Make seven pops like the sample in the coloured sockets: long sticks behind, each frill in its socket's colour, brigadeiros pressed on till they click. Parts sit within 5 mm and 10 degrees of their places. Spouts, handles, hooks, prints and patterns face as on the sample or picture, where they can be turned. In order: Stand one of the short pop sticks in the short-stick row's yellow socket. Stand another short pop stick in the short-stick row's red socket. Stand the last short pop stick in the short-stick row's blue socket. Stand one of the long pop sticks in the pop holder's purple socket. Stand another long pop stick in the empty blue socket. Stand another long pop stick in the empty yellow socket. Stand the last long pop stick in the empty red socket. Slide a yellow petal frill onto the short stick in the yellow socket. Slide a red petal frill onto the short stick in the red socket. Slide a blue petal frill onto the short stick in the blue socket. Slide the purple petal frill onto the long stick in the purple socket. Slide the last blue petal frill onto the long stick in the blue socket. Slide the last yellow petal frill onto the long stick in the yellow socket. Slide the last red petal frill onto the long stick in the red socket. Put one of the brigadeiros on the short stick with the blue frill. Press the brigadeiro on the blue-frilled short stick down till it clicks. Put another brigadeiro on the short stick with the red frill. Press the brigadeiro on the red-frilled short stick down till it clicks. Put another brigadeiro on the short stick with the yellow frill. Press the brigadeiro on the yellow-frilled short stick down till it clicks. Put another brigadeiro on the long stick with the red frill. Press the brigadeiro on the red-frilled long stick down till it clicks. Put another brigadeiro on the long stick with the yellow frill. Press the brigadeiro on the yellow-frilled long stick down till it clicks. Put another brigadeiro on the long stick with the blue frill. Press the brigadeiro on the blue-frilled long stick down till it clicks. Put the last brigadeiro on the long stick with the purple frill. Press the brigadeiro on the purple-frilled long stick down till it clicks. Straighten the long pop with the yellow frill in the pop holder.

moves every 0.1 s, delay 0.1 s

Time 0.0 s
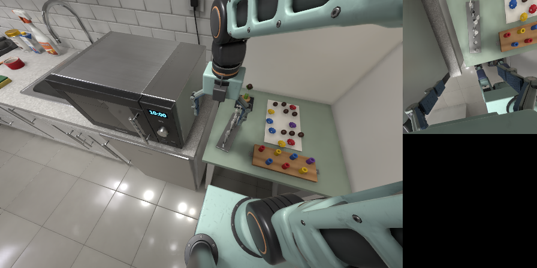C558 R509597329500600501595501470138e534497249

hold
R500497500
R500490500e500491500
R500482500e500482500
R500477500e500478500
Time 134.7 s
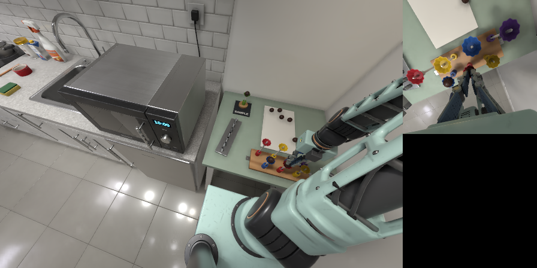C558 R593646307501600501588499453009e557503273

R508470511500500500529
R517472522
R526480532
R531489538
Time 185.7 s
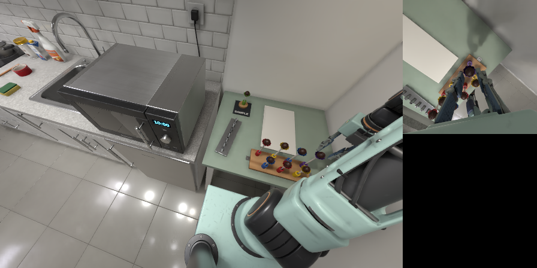C558 R625632313501600501560500420035e566507276

hold
R500500500
hold
hold
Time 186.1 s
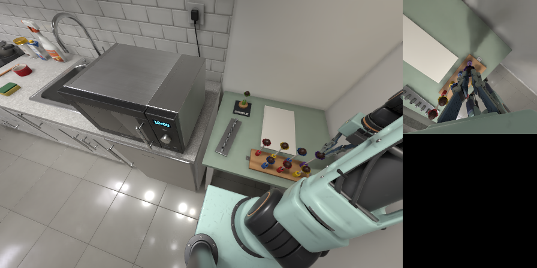C558 R625632313501600501560500420010e566507276

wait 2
R500503500
R500506500
R500507500
R499507500
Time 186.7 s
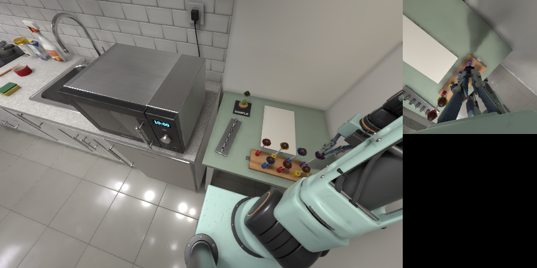C558 R625634313501600501560500420010e567507277

R499507499
R499508499
hold
hold
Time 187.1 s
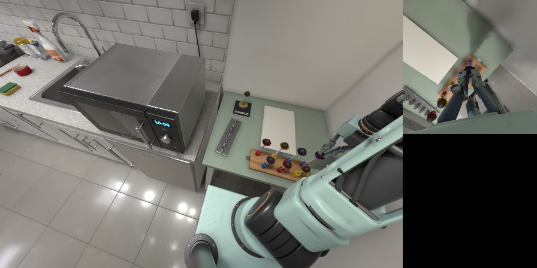C558 R625635313502600501560500420010e567508277

R499500500
R500492500
R501476500
R499463498500500500540
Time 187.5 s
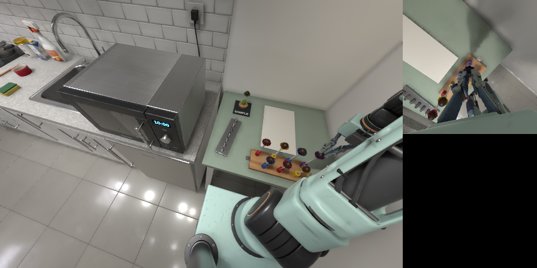C558 R624632313501600501560500420010e566507276

R492461494500500500540
R486466491500500500540
R486477491500500501540
R489487492500500501540
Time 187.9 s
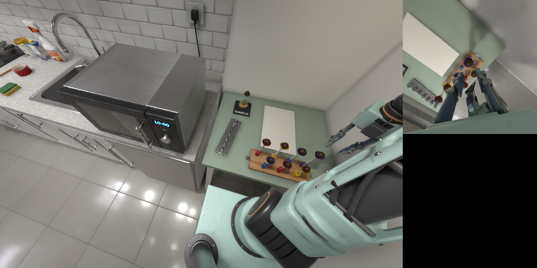C558 R621616310502600501560500420041e557502269

R495495496499500501532
R498499499
R500501501500500500500
hold
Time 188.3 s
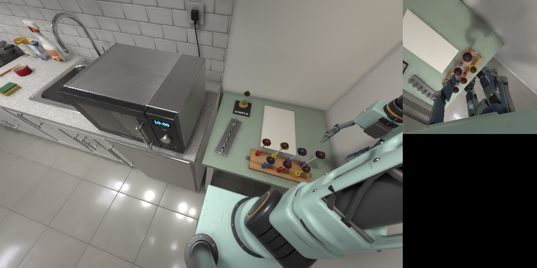C558 R618614308501600501560500420080e554501266

hold
R495502502500500500460
R489506506500500500460
R479511512500500500460
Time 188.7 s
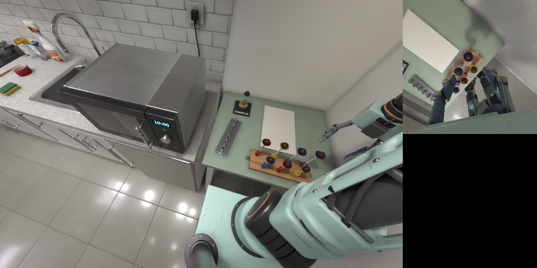C558 R617615309501600501560500420077e554501266

R470516517500500500465
R464519520
R461520522
R462520521499500500500
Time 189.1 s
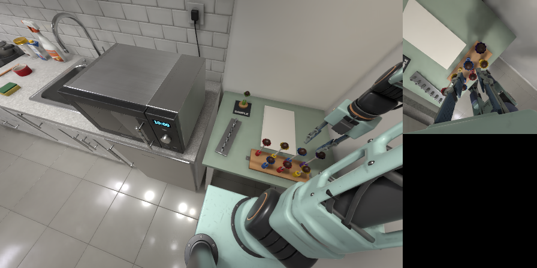C558 R603622317501600501560500420038e551500268

R467518519
R476513514
R485507508
R494503503
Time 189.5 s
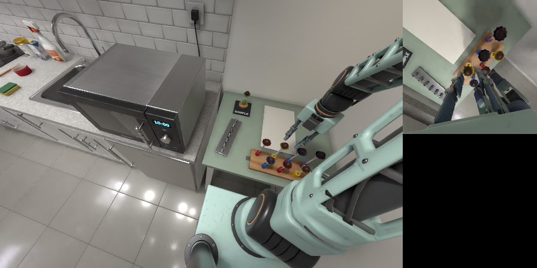C558 R591629324501600500560499420038e550501272

hold
hold
hold
R500505500
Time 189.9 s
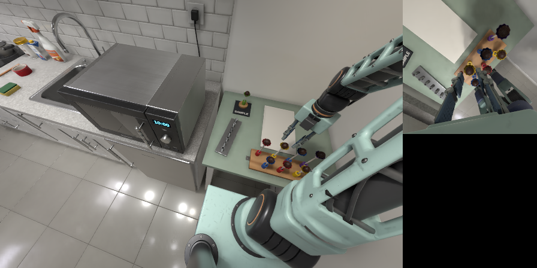C558 R590629325501600500560499420038e550501272

R499510500501500500500
R499514500
R499516500
R500514500
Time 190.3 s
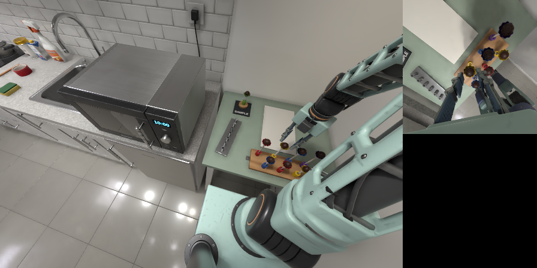C558 R589635325501600501560500420038e552503275

R501509500
R500505500
hold
hold
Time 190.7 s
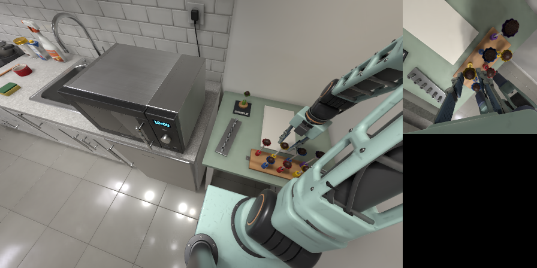C558 R589638325501600501560500420038e553503277

R500500500500500500488
hold
hold
hold
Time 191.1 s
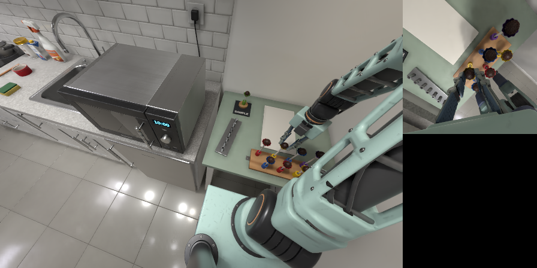C558 R589638325501600501560500420028e553503277

hold
R498500499500500500497
R497500497
R496500497
R496500497
hold
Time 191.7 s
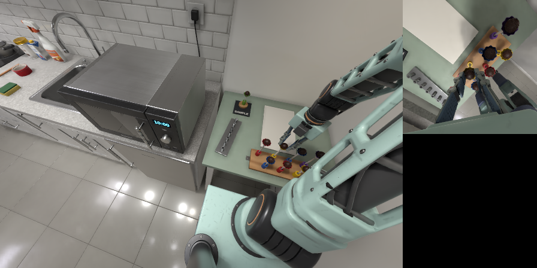C558 R588638324501600501560500420028e552503276

R499500500500500500507
hold
R500500500
hold
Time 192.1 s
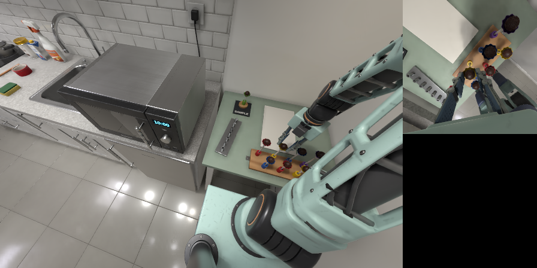C558 R588638324501600501560500420035e552503276

R500499500
R500495500
R500490500
R500481500
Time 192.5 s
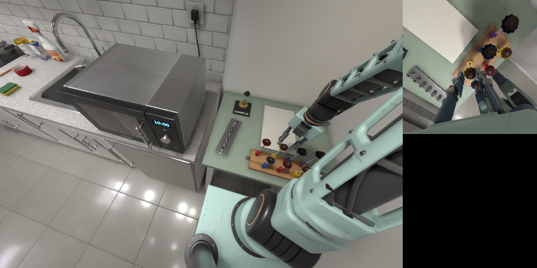C558 R588636324501600501560500420035e551502274

R500472499500500500540
R499467498500500500540
R497466495500500501540
R493469491500500501540
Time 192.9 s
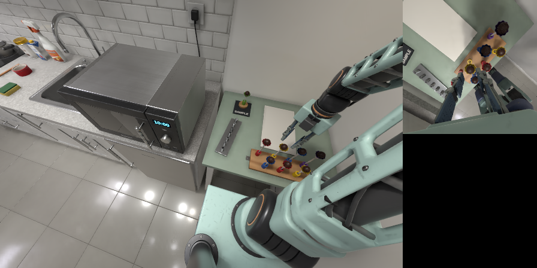C558 R587624323501600501560500420046e545499265

R491475487
R491484487499500500500
R494492491
hold
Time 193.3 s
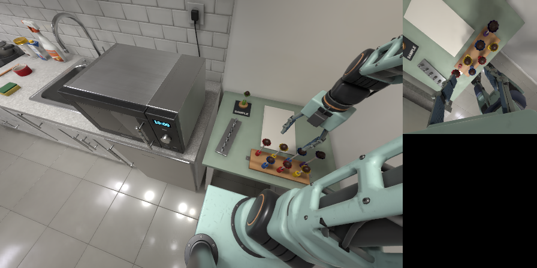C558 R584615319501600501560501420080e540498258

R499500499
hold
hold
hold
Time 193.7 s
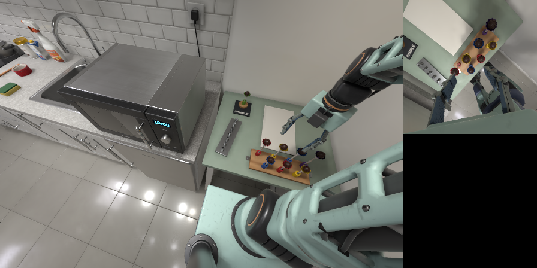C558 R583614318500600501560500420080e539498257

hold
hold
hold
hold
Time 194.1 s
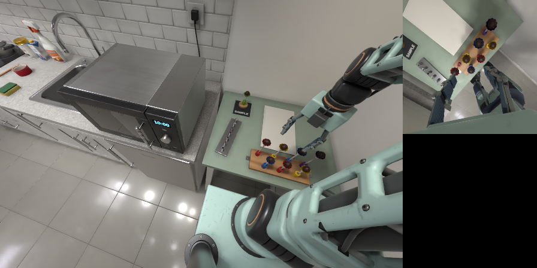C558 R583614318500600501560500420080e540498257

hold
hold
hold
hold
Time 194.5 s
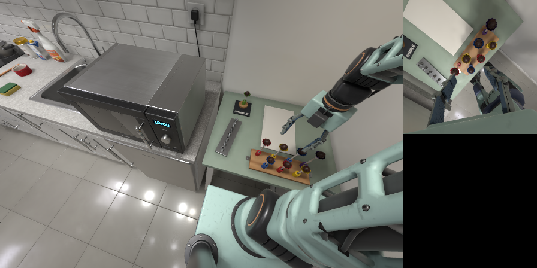C558 R583614318500600501560500420080e540498257

done
